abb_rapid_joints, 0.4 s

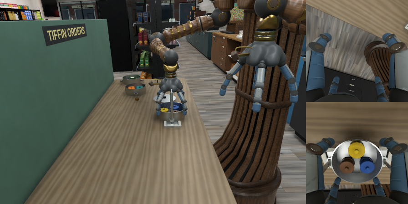R joints 19 74 -101 107 71 -85 -118, 537 70 58, 0 0 -100, -88 -48 0, 180, tips 0 -100 179, 100 0 179, 0 99 179, -100 0 179. L joints 106 79 -78 133 90 -106 169, 377 539 278, 0 0 -100, 79 -61 0, 195, tips 0 110 179, 110 0 179, 0 -110 179, -110 0 179. Torso joints 346. Base. Camera 863 1109 537, -19 -91 -38, -97 23 -5
T_ROB_R: MoveAbsJ [19.1,74.1,-100.9,107.4,71.3,-84.6,-117.9], vmax, fine, tool0;
T_ROB_R: g_MoveTo 179.6;
T_ROB_R: Set_thumb [0.0,-99.8,179.3];
T_ROB_R: Set_index [99.9,0.1,179.0];
T_ROB_R: Set_middle [0.0,99.4,179.0];
T_ROB_R: Set_ring [-99.9,0.1,179.2];
T_ROB_L: MoveAbsJ [105.6,78.9,-77.8,133.3,90.0,-106.4,169.1], vmax, fine, tool0;
T_ROB_L: g_MoveTo 195.4;
T_ROB_L: Set_thumb [0.0,109.7,178.8];
T_ROB_L: Set_index [109.8,0.0,178.8];
T_ROB_L: Set_middle [0.0,-109.8,178.8];
T_ROB_L: Set_ring [-109.8,0.0,178.8];
Set_torso [345.9];
Set_base [0.0,0.0,0.0];

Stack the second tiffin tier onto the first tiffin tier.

T_ROB_R: MoveAbsJ [19.2,79.6,-94.4,111.0,78.4,-89.5,-116.3], vmax, fine, tool0;
T_ROB_R: g_MoveTo 179.9;
T_ROB_R: Set_thumb [0.0,-99.5,179.4];
T_ROB_R: Set_index [100.3,0.1,178.8];
T_ROB_R: Set_middle [0.0,99.7,178.9];
T_ROB_R: Set_ring [-100.2,0.1,179.0];
T_ROB_L: MoveAbsJ [105.6,78.9,-77.7,133.3,90.2,-106.4,169.2], vmax, fine, tool0;
Set_torso [344.8];
